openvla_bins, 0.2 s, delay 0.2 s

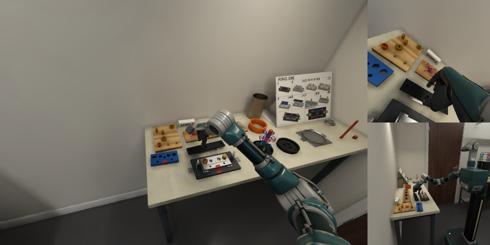R 83 93 658, 0 78 62, -24 -60 76, 13, tips 15 27 124, 15 68 126, 6 43 74, -10 41 65, -21 39 59. Base. Head -11 38. Camera 552, 0 -79 -62

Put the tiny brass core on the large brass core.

90 114 143 127 128 128 34 128 128 128 128 128 128 128 128 128 128 128 128 128 128 128 128 128 128 128 128
